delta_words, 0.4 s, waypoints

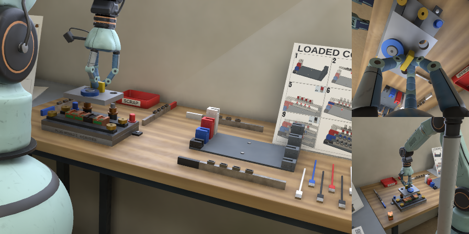R -191 256 1041, -5 99 -11, 38 12 92, 4, tips 0 -18 145, 5 4 146, -4 4 145. Base. Camera 381, 2 31 95, 100 -7 0

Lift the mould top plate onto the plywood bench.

R up 6 tipnear 1 open 45t500537473i460475449m539476450
